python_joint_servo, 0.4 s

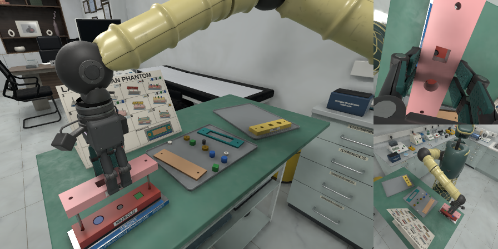R joints 119 3 62 86 -58 -69 -6, 726 193 144, 0 0 -100, 97 -26 0, 56. Torso joints 626. Camera 404 385 431, 48 -75 -44, -85 -53 -2
arm.servo_j([2.072, 0.061, 1.077, 1.508, -1.007, -1.206, -0.099])
arm.gripper.move(0.056)
torso.move(0.626)

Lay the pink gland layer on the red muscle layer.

arm.servo_j([2.069, 0.059, 1.072, 1.509, -1.009, -1.199, -0.097])
arm.gripper.move(0.043)
